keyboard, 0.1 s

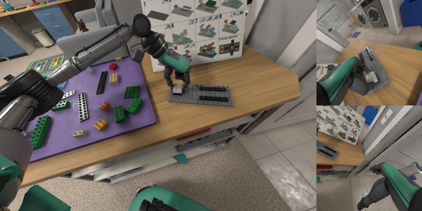R 369 70 32, 0 100 0, 35 0 93, 96, tips 15 -12 123, 21 106 124, 4 106 125, -13 107 122, -28 104 102. L 33 309 318, -1 100 -2, -98 0 21, 14, tips 15 -27 124, 15 -67 125, 7 -45 63, -10 -43 56, -22 -42 51. Base. Camera 348, -10 79 60, 99 13 0

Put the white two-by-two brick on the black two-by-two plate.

L> f2 x14
